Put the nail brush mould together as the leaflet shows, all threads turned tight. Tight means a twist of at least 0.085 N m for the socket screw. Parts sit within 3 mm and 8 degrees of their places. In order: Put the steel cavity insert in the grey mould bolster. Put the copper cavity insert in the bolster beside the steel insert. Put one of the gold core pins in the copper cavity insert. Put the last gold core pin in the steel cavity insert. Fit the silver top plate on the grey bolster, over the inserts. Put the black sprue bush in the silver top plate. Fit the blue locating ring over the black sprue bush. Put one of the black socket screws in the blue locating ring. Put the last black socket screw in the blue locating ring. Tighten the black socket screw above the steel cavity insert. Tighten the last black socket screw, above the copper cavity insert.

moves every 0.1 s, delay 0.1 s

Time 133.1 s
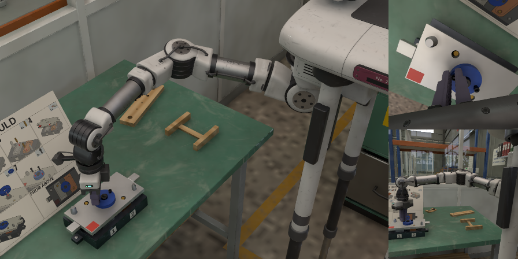C540 R435762491500600500482500598015e489693562

R501500497501445500500
R502500497501443500500
R502500498501442500500
R503500499500442500500
R503500499500442500500
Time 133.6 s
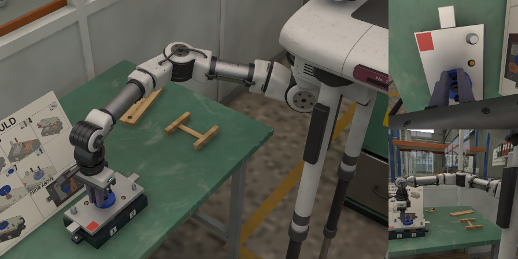C540 R435762490500600500410500543015e489695562

R502500500501446500486
R501500500501465500500
R501500500500490500500
R499500500499521500500
R498500500499545500500
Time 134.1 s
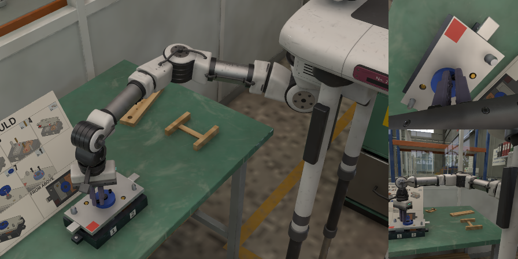C540 R436762490500600500400500494008e489697563

R498500501499556500500
R498500501499558500500
R498500502500558500500
R498500503500558499500
R499500503499558499500
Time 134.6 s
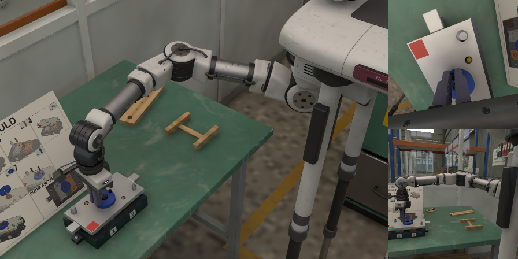C540 R435762490500600500446500584008e489695562

R499500503499554500510
R500500502500535500507
R500500501500510500500
R500500499500479500500
R501500498501455500500
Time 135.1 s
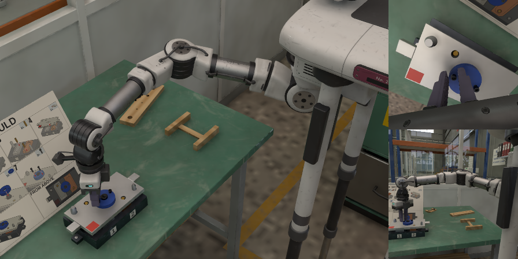C540 R434762491500600500490500599018e489693562

R501500497501444500500
R502500497501442500500
R502500498501442500500
R503500498501442500500
R503500499500442500500
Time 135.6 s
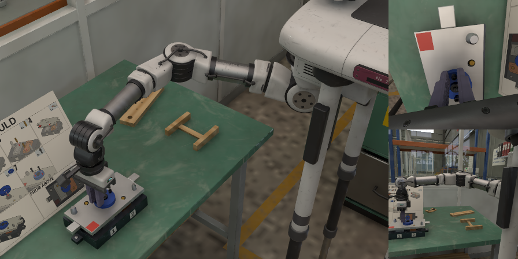C540 R436762490500600500406500533015e489696562

R503500500500446500485
R501500500500466501500
R500500500500490501500
R499500500500520500500
R498500500500545499500
